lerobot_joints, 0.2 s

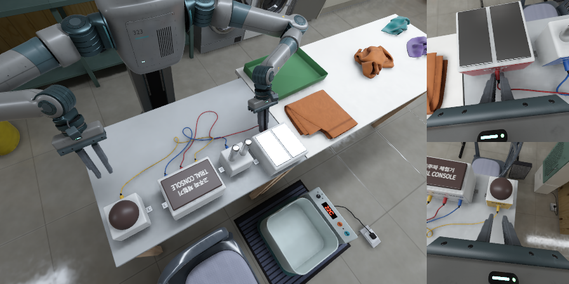R joints 84 75 -73 139 -109 86 64, 508 -357 173, 48 0 -87, 0 -100 0, 26. L joints 74 64 -84 129 54 -77 -111, 570 314 52, 47 0 -88, 0 -100 0, 12. Torso joints 657. Camera 869 -198 849, -38 29 -88, 49 87 8
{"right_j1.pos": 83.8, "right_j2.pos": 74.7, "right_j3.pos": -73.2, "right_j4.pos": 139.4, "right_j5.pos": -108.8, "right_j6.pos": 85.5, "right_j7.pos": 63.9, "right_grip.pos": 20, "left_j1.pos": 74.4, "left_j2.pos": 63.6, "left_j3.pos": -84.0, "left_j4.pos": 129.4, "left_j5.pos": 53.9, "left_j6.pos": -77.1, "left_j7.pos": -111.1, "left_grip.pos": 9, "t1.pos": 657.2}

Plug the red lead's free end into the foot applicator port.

{"right_j1.pos": 83.7, "right_j2.pos": 74.5, "right_j3.pos": -73.2, "right_j4.pos": 139.0, "right_j5.pos": -108.9, "right_j6.pos": 85.5, "right_j7.pos": 63.8, "right_grip.pos": 20, "left_j1.pos": 73.6, "left_j2.pos": 64.3, "left_j3.pos": -84.1, "left_j4.pos": 131.0, "left_j5.pos": 50.8, "left_j6.pos": -76.7, "left_j7.pos": -109.6, "left_grip.pos": 0, "t1.pos": 657.0}
